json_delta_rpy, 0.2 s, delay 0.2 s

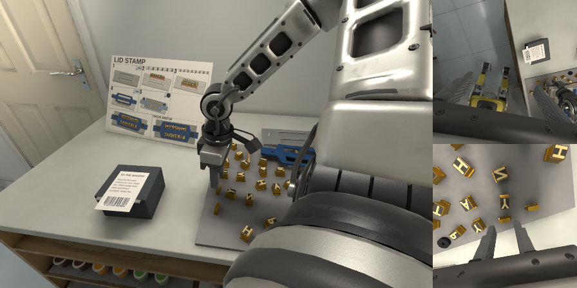R 295 -364 918, 0 0 -100, -33 94 0, 33. L 402 -42 1276, 0 0 -100, 0 -100 0, 110. Base. Head -55 35. Camera 91 -72 1277, 47 -67 -58, -82 -58 0

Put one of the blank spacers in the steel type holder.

{"right": {"position": {"x": -2.3, "y": -0.6, "z": -4.7}, "rotation": {"roll": 0.0, "pitch": 0.0, "yaw": 0.3}}}
